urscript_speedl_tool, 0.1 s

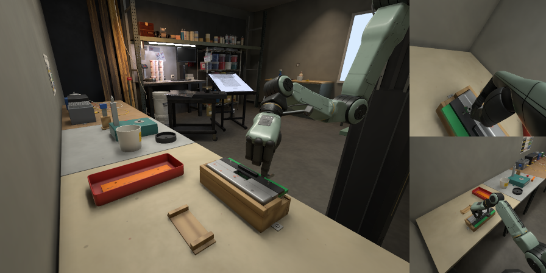R 168 277 475, -6 99 -9, -54 -11 -83, 0, tips 19 43 149, 23 59 149, 8 54 76, -13 52 67. Base. Camera 395, 0 34 94, 100 0 0

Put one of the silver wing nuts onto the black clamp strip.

speedl(in_tool([0.006, 0.000, 0.026, 0.00, 0.00, 0.00]), a=5)
rq_move(255)
set_thumb([0.000, 0.000, 0.000])
set_index([0.000, 0.000, 0.000])
set_middle([0.000, 0.000, 0.000])
set_ring([0.000, 0.000, 0.000])
set_base([0.000, 0.000, 0.00])
